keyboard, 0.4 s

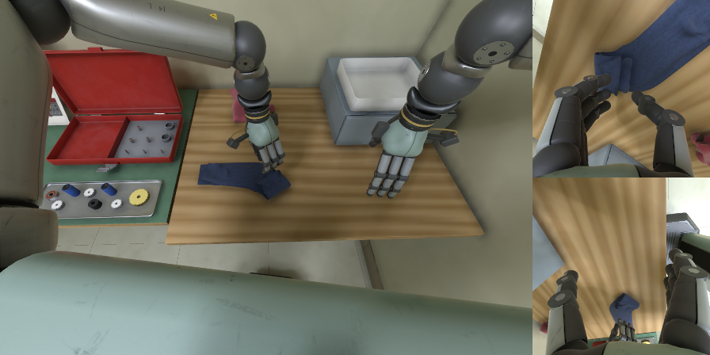R 274 421 296, -1 100 1, -14 1 -99, 126, tips 0 -76 145, 23 74 147, 0 73 147, -23 74 147. L -3 491 363, 12 98 -17, -58 20 79, 30, tips 0 25 145, 23 -23 147, 0 -23 146, -23 -23 147. Base. Camera 584, 0 85 53, 100 0 0

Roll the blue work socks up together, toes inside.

L> r28
